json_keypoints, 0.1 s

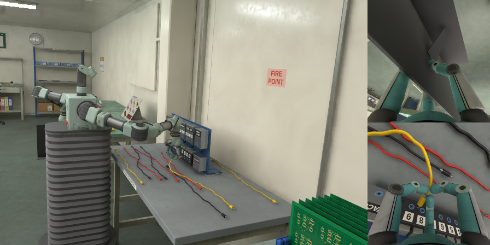R 555 -375 68, 3 0 -100, -2 100 0, 9, tips 0 -9 134, 10 6 133, -13 10 130. L -64 678 51, -2 25 -97, 3 -97 -25, 0, tips 0 7 146, 5 -6 146, -4 -6 145. Base. Camera -179 -2113 650, 40 90 -18, 91 -40 6
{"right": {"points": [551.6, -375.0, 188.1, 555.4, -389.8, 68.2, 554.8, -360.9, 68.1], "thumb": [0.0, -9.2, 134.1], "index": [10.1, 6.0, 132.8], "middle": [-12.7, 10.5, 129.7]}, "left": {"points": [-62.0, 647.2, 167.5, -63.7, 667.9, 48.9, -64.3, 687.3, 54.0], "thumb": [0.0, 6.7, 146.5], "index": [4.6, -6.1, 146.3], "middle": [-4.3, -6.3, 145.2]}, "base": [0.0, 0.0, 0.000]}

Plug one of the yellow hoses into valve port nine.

{"right": {"points": [574.3, -378.6, 170.1, 578.1, -388.7, 50.2, 579.1, -368.7, 50.2], "thumb": [0.0, -3.0, 129.4], "index": [3.7, 2.0, 128.6], "middle": [-14.6, 8.5, 129.7]}, "left": {"points": [-61.9, 646.1, 171.0, -62.6, 639.5, 45.0, -65.2, 714.3, 64.9], "thumb": [0.0, -30.7, 114.1], "index": [-35.4, 20.8, 97.1], "middle": [33.6, 19.7, 99.0]}}
